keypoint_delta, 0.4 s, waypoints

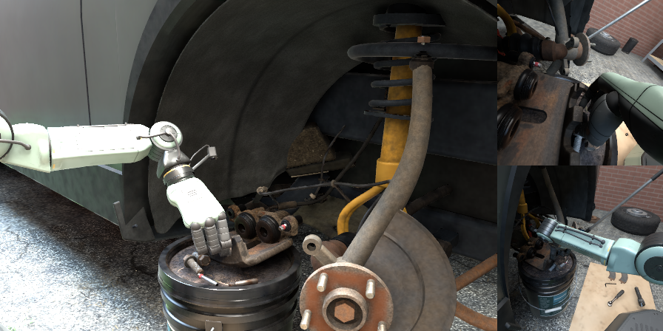R -61 434 968, 21 97 11, 44 0 -90, 0, tips 17 44 127, 24 71 131, 8 52 90, -13 49 80. Camera 833, 0 25 97, 100 -1 0

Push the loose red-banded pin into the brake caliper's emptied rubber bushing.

R506499506498501502502500493t517494503i500500500m500500500r500500500
